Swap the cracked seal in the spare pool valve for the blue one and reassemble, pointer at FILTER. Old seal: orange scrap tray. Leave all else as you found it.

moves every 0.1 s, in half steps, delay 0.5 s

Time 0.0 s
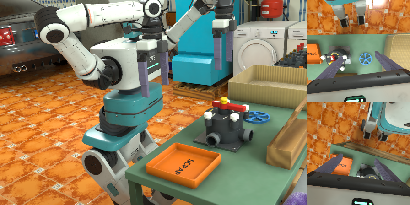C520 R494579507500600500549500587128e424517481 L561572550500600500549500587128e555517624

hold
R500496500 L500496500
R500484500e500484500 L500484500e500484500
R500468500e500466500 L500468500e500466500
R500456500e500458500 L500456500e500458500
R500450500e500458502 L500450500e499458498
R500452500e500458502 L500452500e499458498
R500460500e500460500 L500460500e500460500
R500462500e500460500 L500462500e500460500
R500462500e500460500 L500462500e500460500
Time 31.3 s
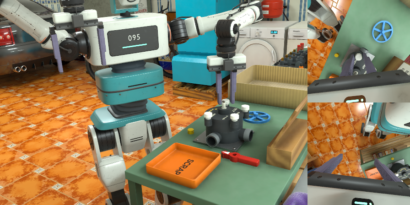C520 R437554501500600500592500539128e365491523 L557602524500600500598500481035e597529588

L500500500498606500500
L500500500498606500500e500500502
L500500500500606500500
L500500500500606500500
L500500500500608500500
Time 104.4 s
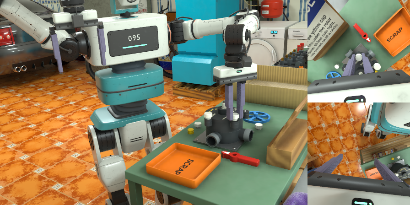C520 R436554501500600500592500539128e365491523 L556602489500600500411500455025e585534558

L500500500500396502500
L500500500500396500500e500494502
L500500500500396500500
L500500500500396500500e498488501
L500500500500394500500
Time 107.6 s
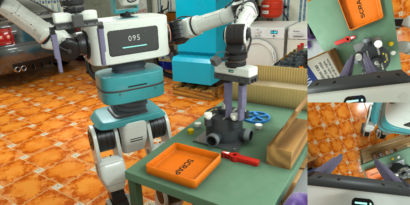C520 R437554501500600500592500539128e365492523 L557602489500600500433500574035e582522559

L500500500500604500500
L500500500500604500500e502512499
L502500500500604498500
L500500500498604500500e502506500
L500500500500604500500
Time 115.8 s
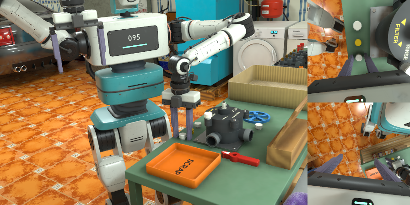C520 R436554501500600500592500539128e365491523 L515627510500600500585500448042e576537547

L515428491500606498500
L522432485500608498500
L532438479500608500500
L544452472502606500500e513494516
L552468466500606498500e510502511
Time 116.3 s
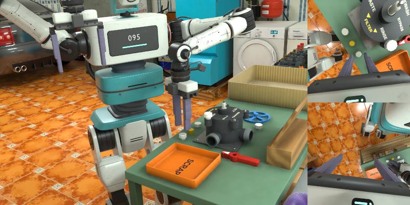C520 R437554501500600500592500539128e365491523 L516612510500600499535500406042e578529551

L557482463500608500500e512510511
L556498465500608500500e512518509
L542518472498608500500e509522504
L525534484498604500500e504522499
L512538493499588498500
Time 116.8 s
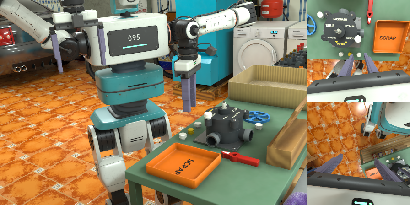C520 R437554501500600500592500539128e365491523 L523597505500600500446500416042e580527554

L503532497498570500460
L500520500500540500460
L500506500500512500460
L498500500500502500464
hold
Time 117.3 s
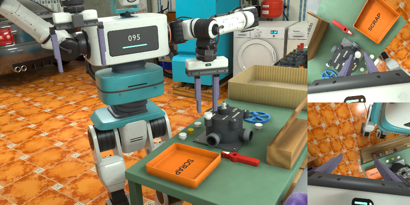C520 R437554501500600500592500539128e365492523 L536599497500600500400500509042e583533556

hold
hold
hold
L500498500500454500500
L500498500500406500500e500490502
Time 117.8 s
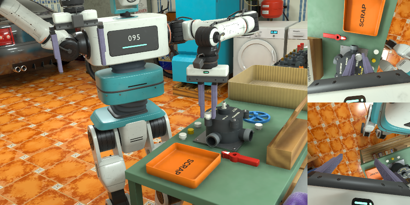C520 R437554501500600500592500539128e365491523 L536603497500600500406500534025e583535555

L500498500500392500500
L500498500500392500500
L500498500500390500500e498490500
L500498500500390500500
L500498500500392500500
L500498500500392500500e498492500
L500498500500390500500
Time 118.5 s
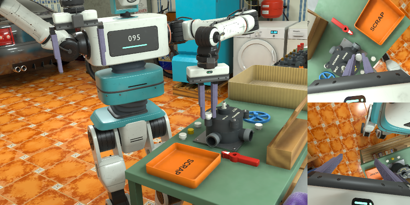C520 R437554501500600500592500539128e365492523 L536603497500600500405500469025e583534556

L500498500500390500500e496486499
L500498500500392500500
L500498500500392500500
L500498500500390500500e498488501
L500498500500390500500
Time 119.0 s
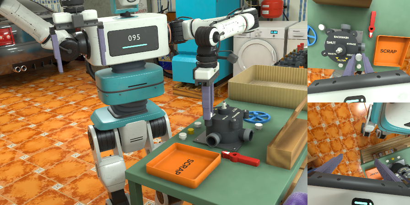C520 R437554501500600500592500539128e365491523 L536603497500600500479500402025e583531556

L500498500500392500500
L500498500500392502500e498486501
L500498500500390502500
L500498500500390502500
L500498500500392502500e498488501
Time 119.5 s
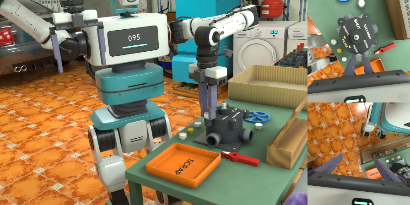C520 R437554501500600500592500539128e365492523 L536603497500600500574500433025e582528556

L500498500500392502500
L500498500500390502500
L500498500500390502500e497486503
L500498500500392500500
L500498500498392500500
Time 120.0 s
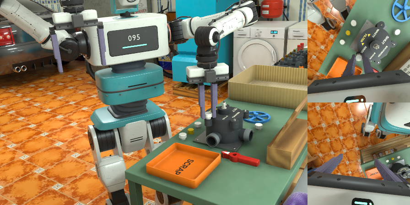C520 R437554501500600500592500539128e365491523 L536603497500600500595500530025e581525556

L500498500498390500500e495482503
L500498500498398500510
L500498500498438500500
L500498500498478500500
hold
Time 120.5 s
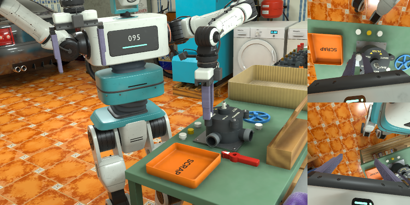C520 R436554501500600500592500539128e365492523 L536603497500600501532500595025e580522556

hold
hold
hold
hold
L500500500500546500500
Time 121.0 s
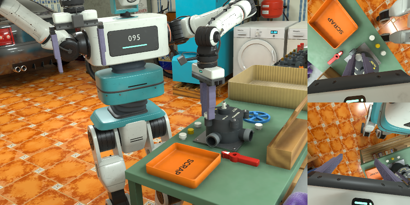C520 R437554501500600500592500539128e365492523 L536603497500600500463500593033e579520556

L500500500500592500500e504510499
L502502500500606500500
L500500500500608500500
L500502500500608498500e501512496
L500500498500608498500
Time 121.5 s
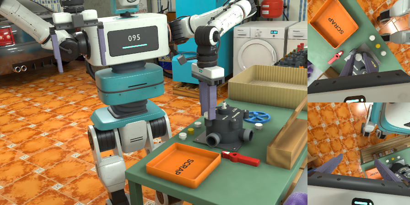C520 R436554501500600500592500539128e365492523 L536602497500600500477500597035e580520556

L500500500500608500500
L500500500500606500500e502512499
L500500500500606500500
L500500500500608500500
L502502500500608498500e500506498
